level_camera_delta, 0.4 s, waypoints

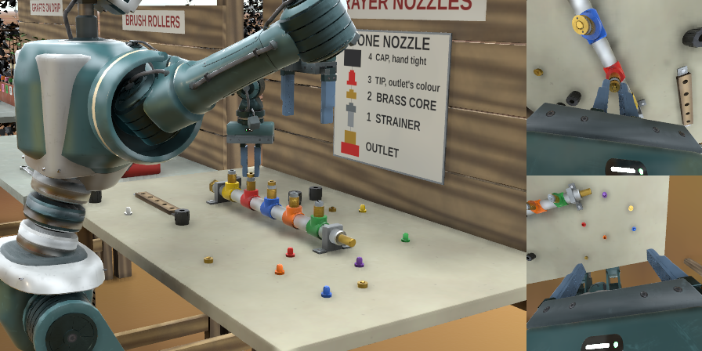R 79 183 1379, 0 100 0, 53 0 -85, 110. L -28 391 1850, 1 100 0, -99 1 12, 18. Base. Camera 499, 0 21 98, 100 0 0

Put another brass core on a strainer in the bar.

R501504499500500500500 L500502500500500501482 B500500500
